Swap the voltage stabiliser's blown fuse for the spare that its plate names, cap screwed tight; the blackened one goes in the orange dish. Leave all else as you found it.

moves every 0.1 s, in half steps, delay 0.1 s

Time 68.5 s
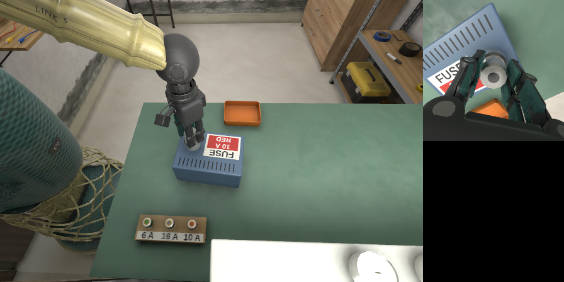C556 R480610328500600500429500571037e377493306

R498498501500394500490
R498496501500394500500e531506399
R498496501500398500500
R498496501500398500500e533516405
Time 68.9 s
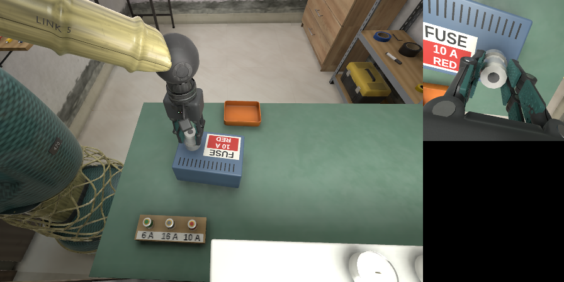C556 R480610328500600500400500499037e383493285

R500494500500404500500
R500494500500440500500
R500494500500480500500
hold
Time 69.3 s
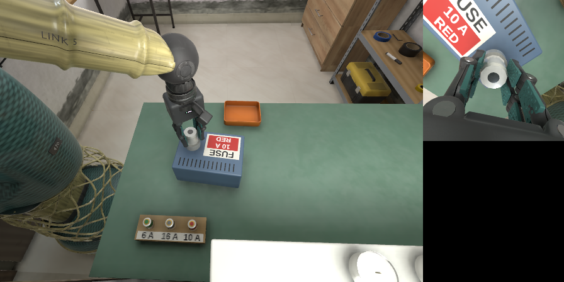C556 R480610328500600500411500454036e387496274

hold
R500494500500502500517
R500494500500510500500
R500496500500546500500
R498502501500582500500e475484566
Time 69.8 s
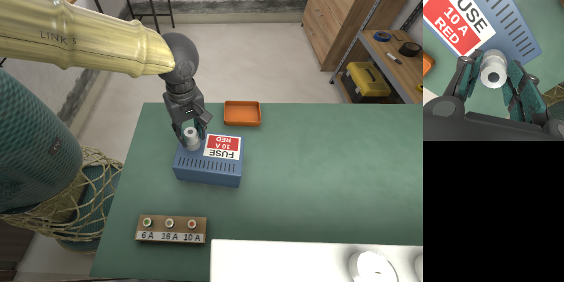C556 R480609327500600500408500462054e385495278

R499502504500596500500
R498502501500600500500
R498502501500598500500e472494588
R501502502500600500500
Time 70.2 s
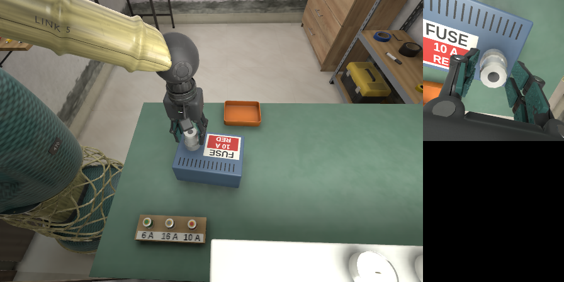C556 R479610328500600500406500534054e379492297

R502502499502600499500
R500500500500592500460e477506584
R498498501500556500460
R500500500500514500460
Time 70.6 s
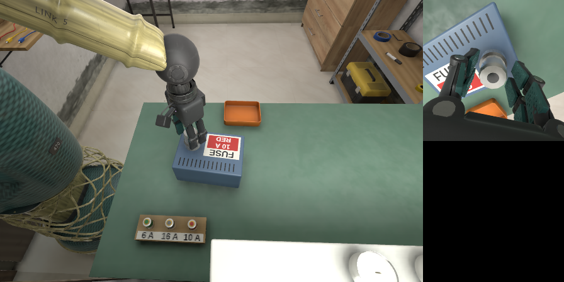C556 R480610328500600500450500587047e375493313

R498502501500462500461
R498502501500418500500
R498502501500400500500e526494405
R498502501500398500500
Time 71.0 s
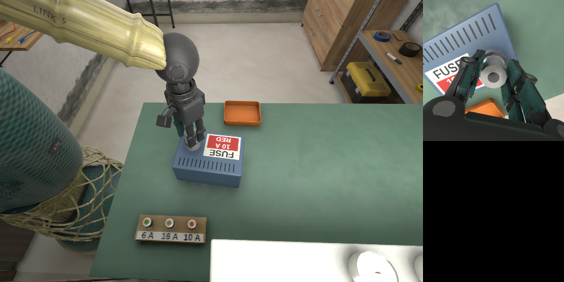C556 R480610328500600500423500564037e378492301

R498502501500396500500e531506401
R499502502500396500500
R498502501500396500500e533518407
R498502501500402500500
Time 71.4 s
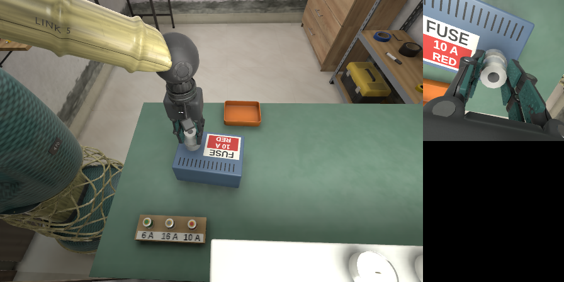C556 R480610328500600500400500491037e384494281

R498502501500438500500
R500502500500474500517
R501502502500494500500
R500502500500508500500e502500499
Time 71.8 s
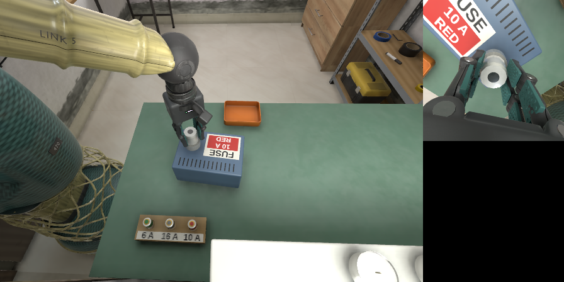C556 R480610328500600500411500455047e387496274

R498498501500544500500e488490529
R498498501500580500500
R499498504500596500500
R501500502500600500500e469488586
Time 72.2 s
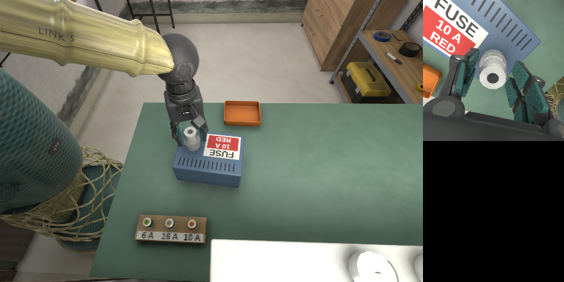C556 R479610328500600500400500496054e382493287

R499500498502600499500
R499500498502600499500
R501498502500598500500e475502593
R501500502498592501460
